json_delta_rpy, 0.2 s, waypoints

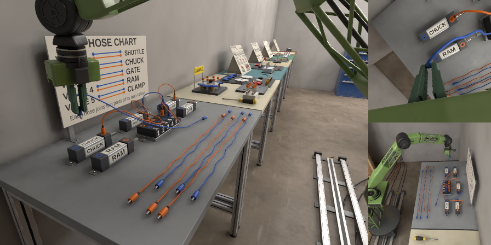R 965 327 171, 9 -3 -100, -30 -95 0, 11. Base. Camera 472 704 371, 41 -83 -37, -90 -44 1

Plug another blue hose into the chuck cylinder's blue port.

{"arm": {"position": {"x": 22.4, "y": -0.1, "z": -20.0}, "rotation": {"roll": -1.7, "pitch": -6.2, "yaw": 7.1}, "grip": 0.00}, "base": {"forward": -0.1, "left": -0.5, "turn_left": 0.0}}
